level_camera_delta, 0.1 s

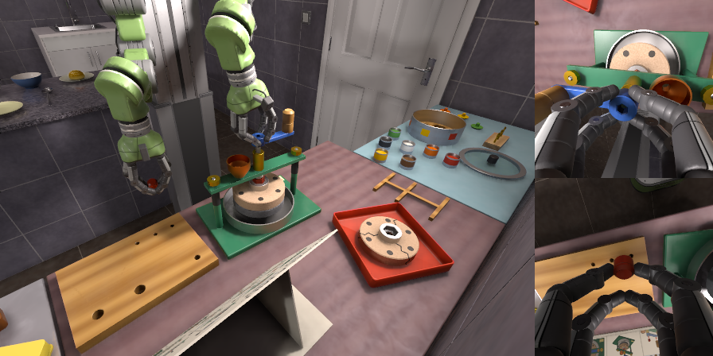R -278 421 532, 0 100 0, 87 0 49, 19, tips 18 -17 146, 18 18 146, -18 7 146, -18 -5 146. L -20 324 611, 19 97 14, -80 24 -56, 10, tips 19 12 146, 18 -13 146, -18 -14 146, -18 14 146. Base. Camera 590, 1 59 80, 100 -1 0

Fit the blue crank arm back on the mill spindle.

R500500500500500500485t500508497i500487495m500489495r500511494 L500510500500500500490t500491497i501515494m501515494r501485494 B500500500
